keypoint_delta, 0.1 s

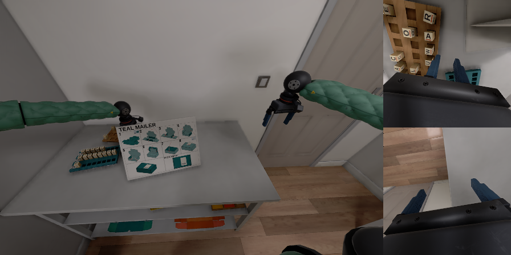R 430 395 523, 0 100 0, -99 0 -15, 110. L -388 577 616, -1 100 0, -13 0 -99, 33. Base. Camera 1476, 0 63 78, 100 0 0

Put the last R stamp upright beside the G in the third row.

R500500500500501500500500500 L544504528499501499505501498 B500500500
